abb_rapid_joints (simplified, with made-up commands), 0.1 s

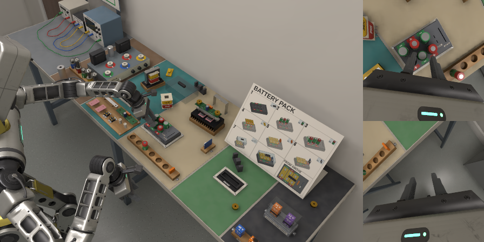R joints 48 62 -30 126 -115 103 51, 430 -301 153, 42 -5 -90, -11 -99 0, 40. L joints 67 20 -57 72 -128 78 17, 626 89 70, 43 -20 -88, -42 -91 0, 35. Torso joints 393. Base. Camera 318 -967 1186, 27 64 -71, 92 -39 1
T_ROB_R: MoveAbsJ [47.7,62.3,-29.5,125.6,-115.2,103.1,51.2], v10, fine, tool0;
T_ROB_R: g_MoveTo 40.3;
T_ROB_L: MoveAbsJ [66.5,19.7,-57.1,72.2,-127.5,77.5,17.3], v10, fine, tool0;
T_ROB_L: g_MoveTo 35.2;
Set_torso [393.0];
Set_base [0.0,0.0,0.0];

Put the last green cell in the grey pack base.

T_ROB_R: MoveAbsJ [47.6,62.4,-29.5,125.6,-115.2,103.1,51.2], v10, fine, tool0;
T_ROB_L: MoveAbsJ [67.3,19.1,-56.9,78.4,-128.2,82.8,22.6], v300, fine, tool0;
